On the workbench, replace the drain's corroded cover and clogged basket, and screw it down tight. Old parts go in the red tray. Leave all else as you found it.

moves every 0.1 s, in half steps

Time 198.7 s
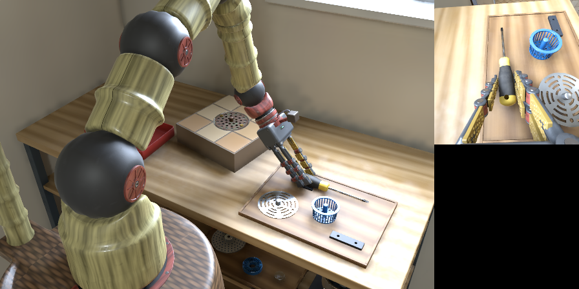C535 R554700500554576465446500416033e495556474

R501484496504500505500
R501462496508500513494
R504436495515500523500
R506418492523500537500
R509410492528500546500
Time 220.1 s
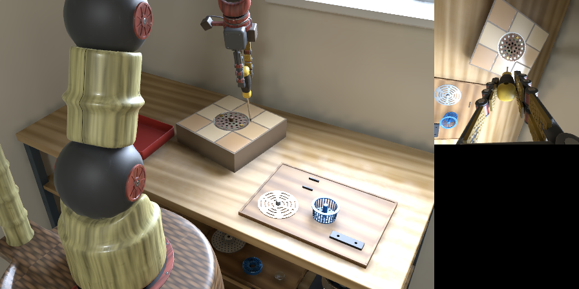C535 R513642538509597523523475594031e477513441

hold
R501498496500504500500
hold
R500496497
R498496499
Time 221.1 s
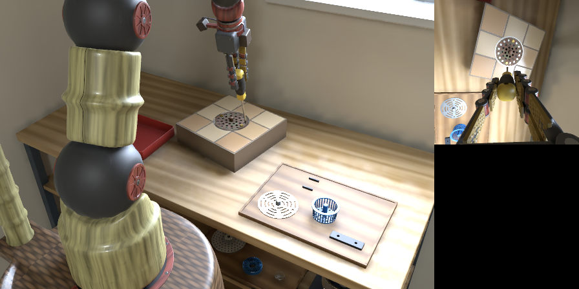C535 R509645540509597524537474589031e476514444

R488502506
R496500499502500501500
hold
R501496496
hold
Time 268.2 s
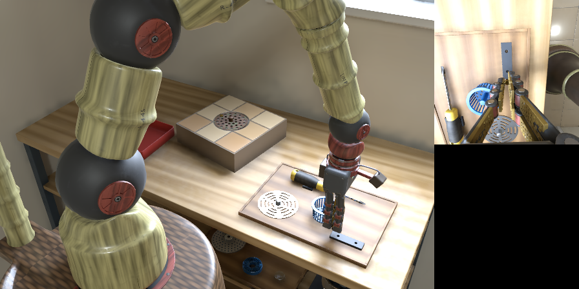C535 R563696450500600500446500416007e519536422

hold
hold
R522498484
R545500469
R556500462
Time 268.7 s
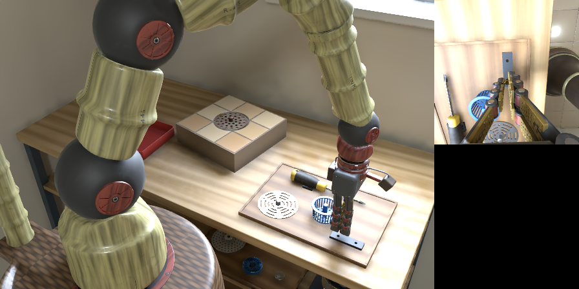C535 R569696447500600500446500416007e522537420

R552500464
R539500474
R519504484
R505502494
hold
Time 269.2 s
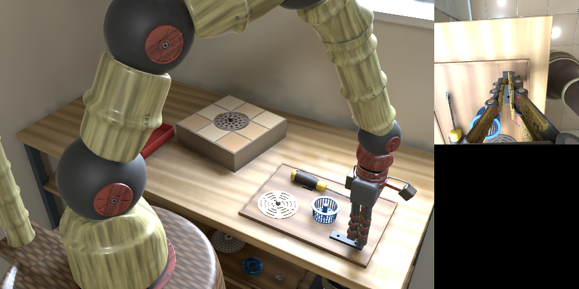C535 R576697442500600500446500416007e526539416

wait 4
R496496499
hold
hold
hold
R498498499
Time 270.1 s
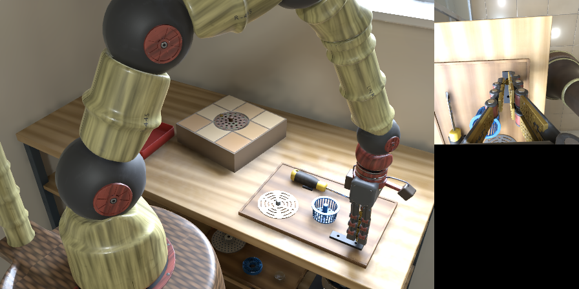C535 R576697442500600500446500416007e526539416

hold
R497500498
R496502499
R496504499
R497502500
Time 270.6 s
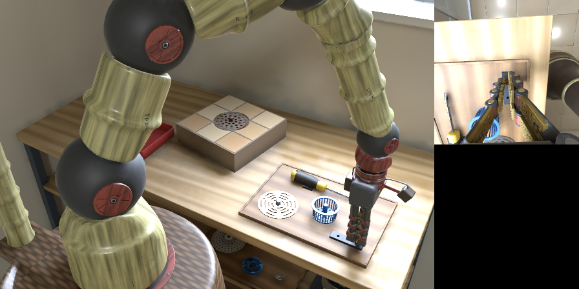C535 R576699442500600500446500416007e527540417

R498502499
R498502499
R498496499
hold
hold
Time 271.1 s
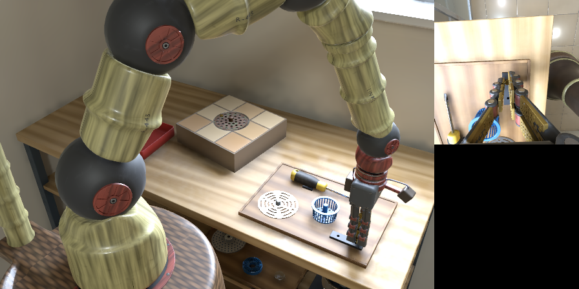C535 R576699442500600500446500416007e527540417

hold
R496496499
hold
hold
R498498499
R498500499
hold
R497500500
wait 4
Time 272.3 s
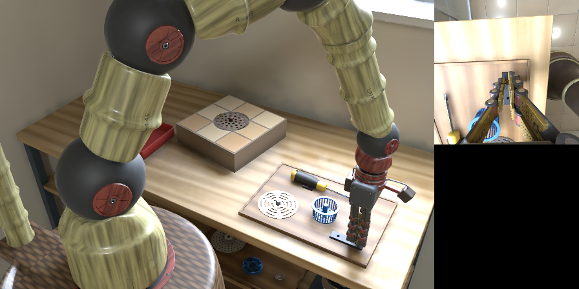C535 R576699442500600500446500416007e527540417

hold
R500500500
R500500497
R496500495
R492500497
hold
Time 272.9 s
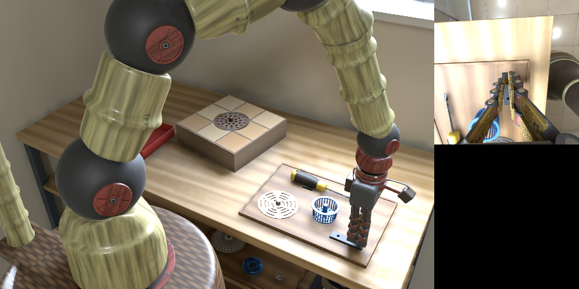C535 R576699442500600500446500416007e527540416

R491500498
R490500497
R492500501
hold
R496498502
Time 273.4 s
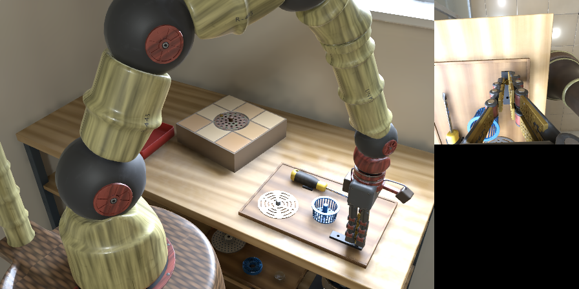C535 R575699442500600500446500416007e527540417

R498498499
hold
R498500499
hold
R498500499
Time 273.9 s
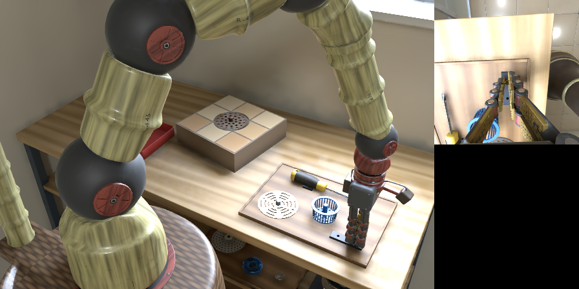C535 R576700442500600500446500416007e527541417

R498500499
R497500498
R496500499
R496500499
hold
R498502499
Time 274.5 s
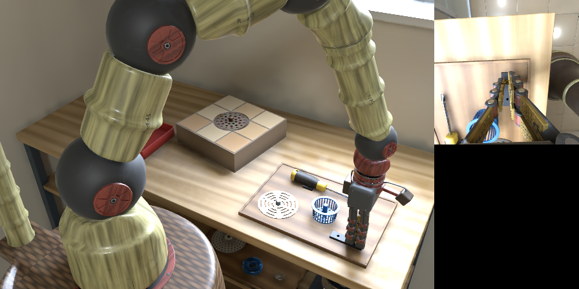C535 R576701442500600500446500416007e527541417

hold
hold
hold
R496500499
hold
hold
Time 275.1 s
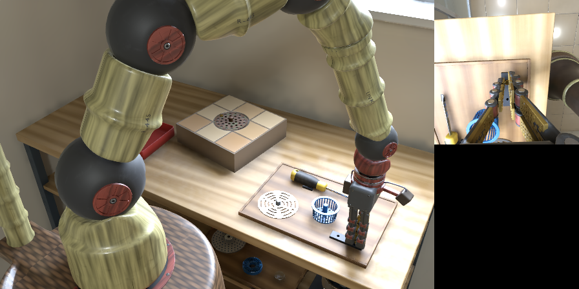C535 R576701442500600500446500416007e527541417

R498496499
hold
hold
hold
hold
R497496500500500500510
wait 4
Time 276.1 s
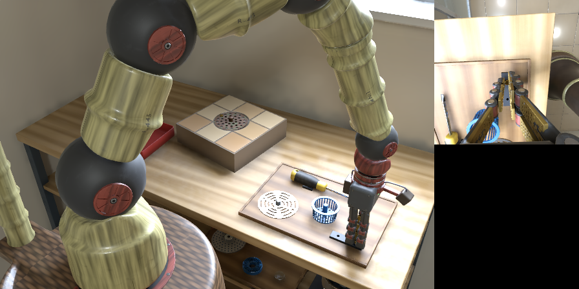C535 R576701442500600500446500416009e527541417

hold
hold
hold
R497482498
R497456498
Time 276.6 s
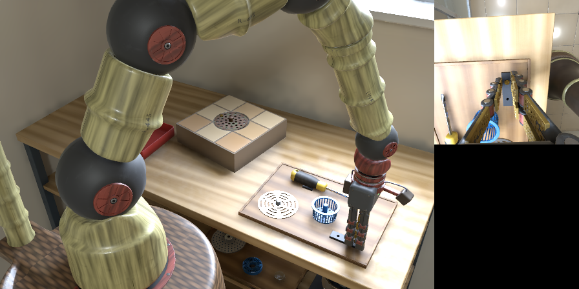C535 R576700442499600500446499416017e527541417

R494428505502510497500
R485410521505526494500
R467412545509546492500
R450428575513562490500
R437456595517574490500
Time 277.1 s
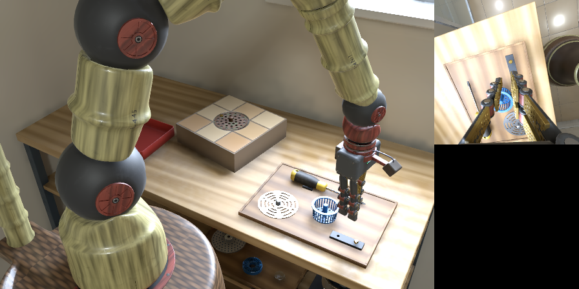C535 R572682448505600504429506430017e513526416

R434478603520580493500
R436490600525582496500
R439496592527582500500
R443496587528580503500
R440498588527584510500
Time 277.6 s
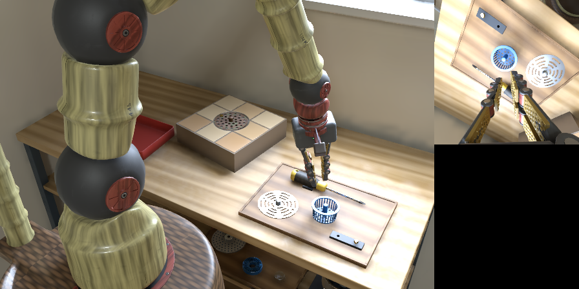C535 R555678475518597515402518502017e500523424

R439498592527588515500
R439498592525592521500
R439498589522592524500
R440498588524592525500
R441498586521592525500
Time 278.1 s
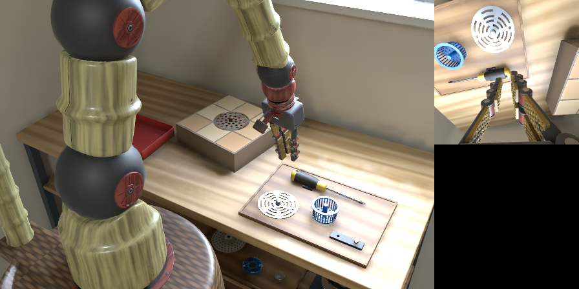C535 R540678499518596520433497574017e493526434

R441498586520592527500
R442498589520592527500
R440500588519592529500
R441498590516590529500
R439496592510590530500
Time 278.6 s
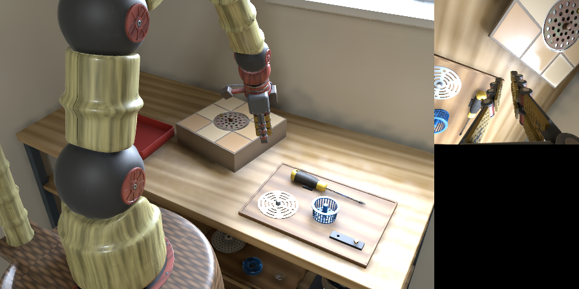C535 R527678519514597522503477597017e486531445

R438496594503592530500
R434496596496592529500
R431496601493592527500
R428498604488588523500
R430498602484580518500
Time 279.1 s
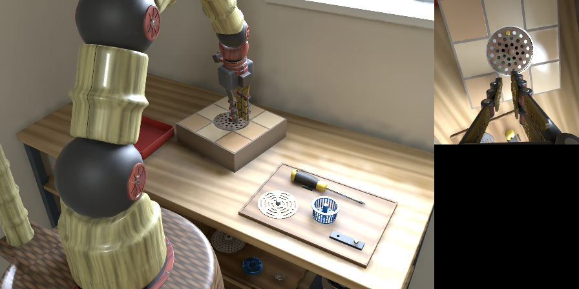C535 R508678548504599510581491558017e481543463

R437498592486566512500
R447500578491552506500
R462510554495536504500
R476518532499522502500
R489516512
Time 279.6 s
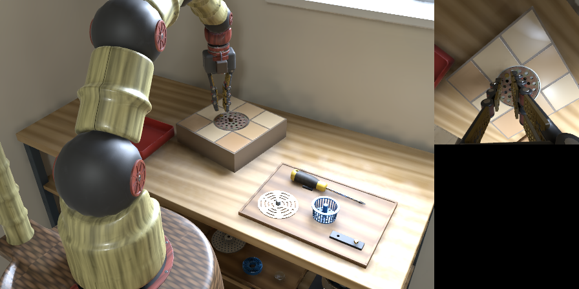C535 R496681567501600499598500520017e476559477

R498504503502502501500
hold
hold
hold
hold
R501496496
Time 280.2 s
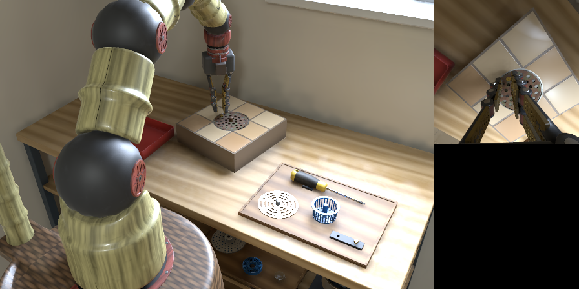C535 R496682568500600500598500519017e476560478

R504496495
hold
hold
R501496496
hold
R501498496500506500500
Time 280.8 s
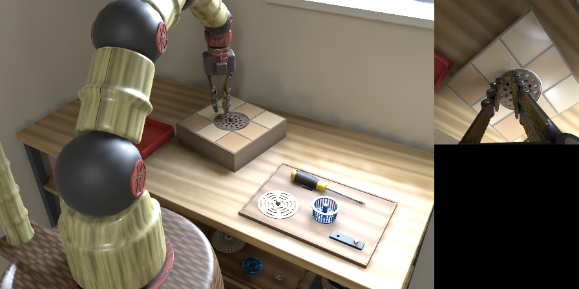C535 R496682567500600500598500519017e476560477

R501506496500518500500
R502514497502522501500
R502516497502516501500
R501512496500508500500
R500510497
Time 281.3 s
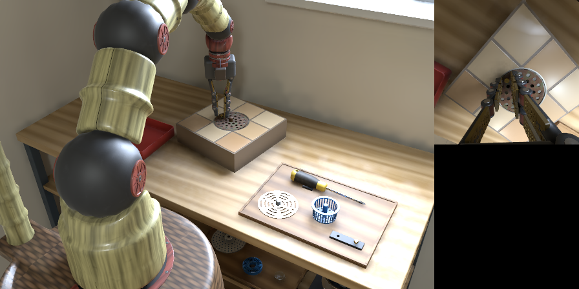C535 R497686567500600500600500506017e477562478

R500508497
hold
hold
hold
R501496496500496500491
R500498497500492500500
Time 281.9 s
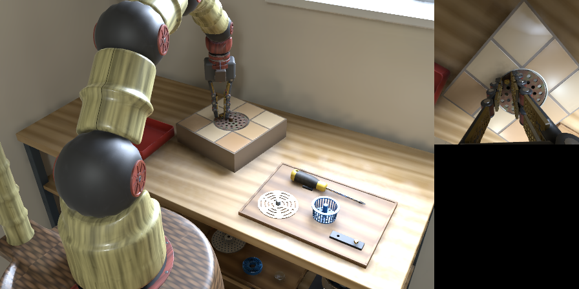C535 R497687567500600499600500507017e477563479

R500498497502490501500
R500498497502484501500
R501498496500446500500
R501496496500404500500
R501496496501380498500
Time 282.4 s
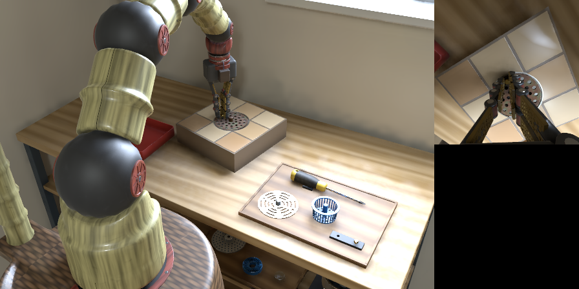C535 R497688567500600499594500534009e477563479

R501496496501376498497
R501496496500374500500
R502496497500374500500
R502496497500374500500
R502496497500376500500
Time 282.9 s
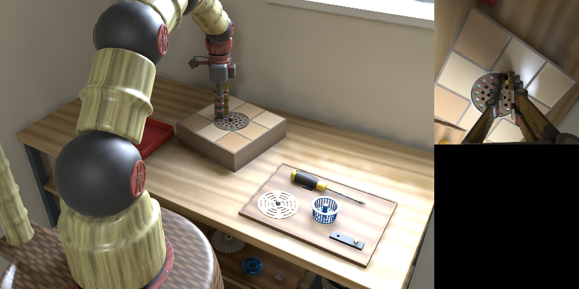C535 R497688567500600500501500600007e477563478

R502496497500376500500
R501496498500374500500
R501496498501374498500
R501496498500374500500
R501496498500376500500
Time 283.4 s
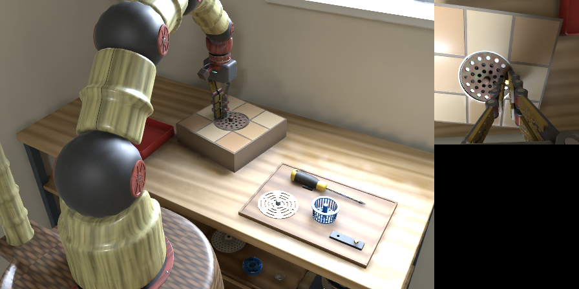C535 R497688567500600500411500546006e477563479

R501496498500376500500
R501496498503374500500
R500496500503374500500
R498496499500374500500
R498496499500376500500
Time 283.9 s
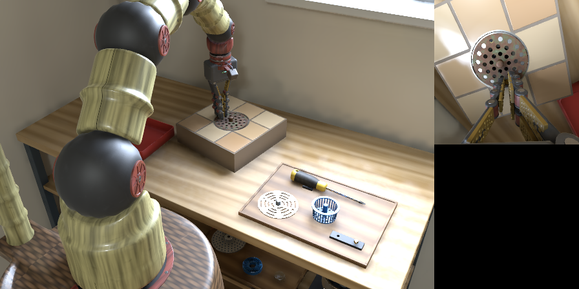C535 R497688567500600500419500442006e477563479

R498496499501376498500
R500496497501374498500
R500496497501374498500
R498496496500374500500
R498496496500376500500
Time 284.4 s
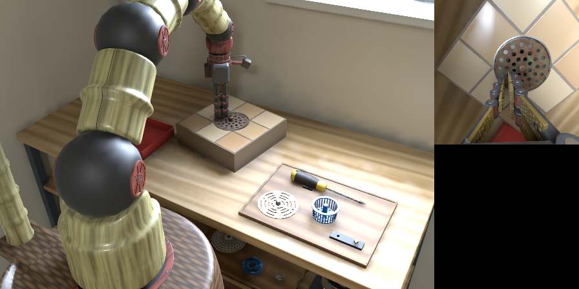C535 R497688567500600500505500400006e477563479

R498496496500376500500
R499496494502376501500
R499496494502382501500
R501496496500424500500
R501496496501468498500
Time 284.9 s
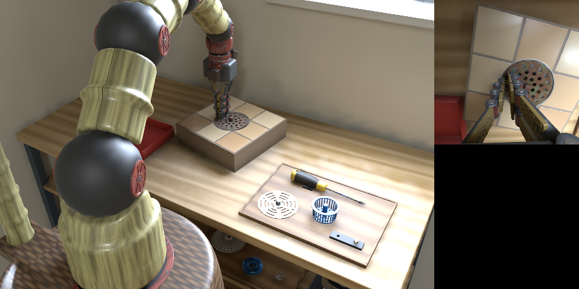C535 R497687567500600500591500458006e477563479

hold
hold
hold
hold
R501496496500504500511
R501494496500508500500
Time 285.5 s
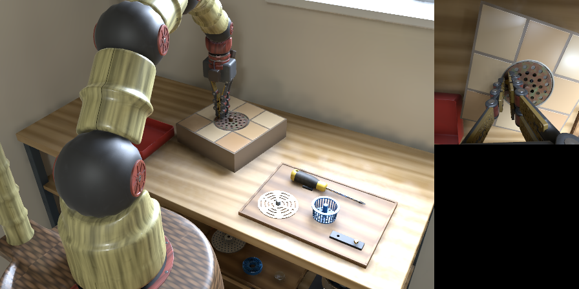C535 R497687567500600500591500459006e477562479

R501494496500510500500
R501492496500518500500
R501490496500556500500
R501490498500598500500
R500490500499620502500
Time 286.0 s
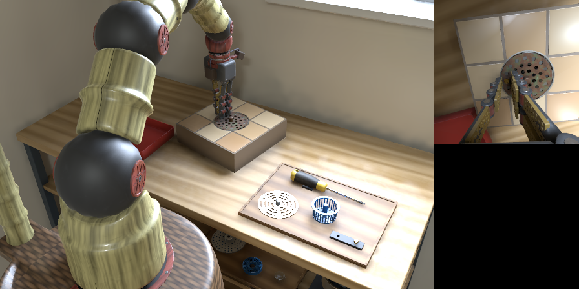C535 R497686567500600500561500420017e477562478

R500490500499624502500
R502492497500626500500
R502494497500626500500
R501496496500626500500
R501496496500626500500
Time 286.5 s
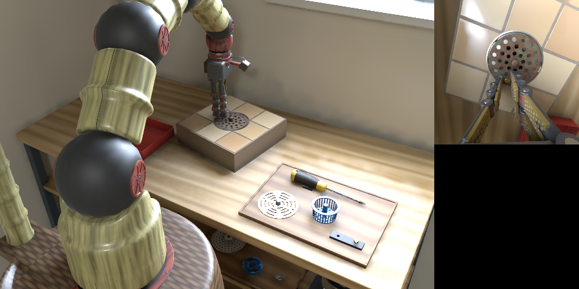C535 R497686567500600500466500406017e477562479

R501496496500626500500
R502496497500626500500
R501496496500626500500
R501496496502626501500
R501494496502626501500
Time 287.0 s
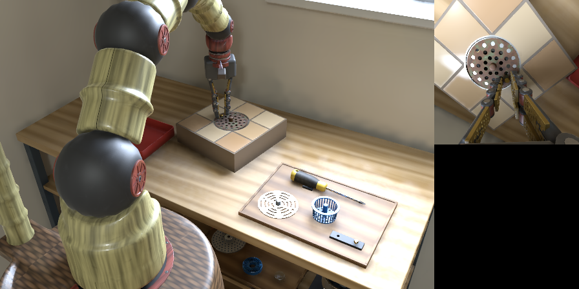C535 R497686567500600500400500500017e477561478

R501496496499626502500
R501496496499626502500
R500498497500626500500
R498494496500626500500
R498494496500626500500
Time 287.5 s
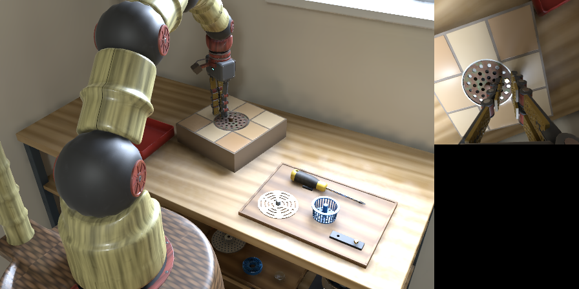C535 R497686567500600499446501584017e477562479

R499494494502626501500
R500498497502626501500
R500498497500626500500
R500500497500624500500
R500502497500624500500
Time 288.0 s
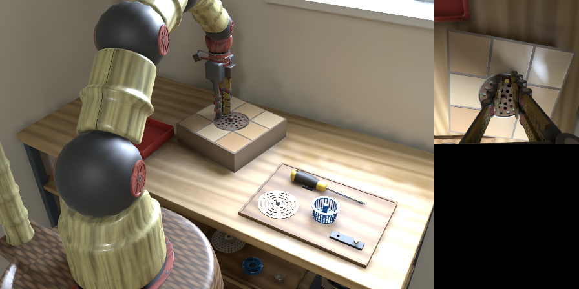C535 R497686567500600500560500580017e477561479

R500502497500626500500
R500502497500626500500
R498500499502618501500
R500498497502576501500
R500496497500532500500
